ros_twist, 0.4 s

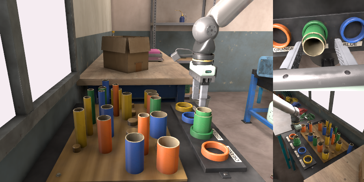R 487 63 134, 0 -1 -100, 1 -100 1, 60. Base. Camera 723 696 363, -4 -95 -30, -100 4 0

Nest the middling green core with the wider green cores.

twist: {linear: {x: 0.187, y: -0.128, z: 0.041}, angular: {x: 0.00, y: 0.00, z: 0.00}}
gripper: {position: 0.060}
cmd_vel: {linear: {x: 0.000, y: 0.000}, angular: {z: 0.000}}
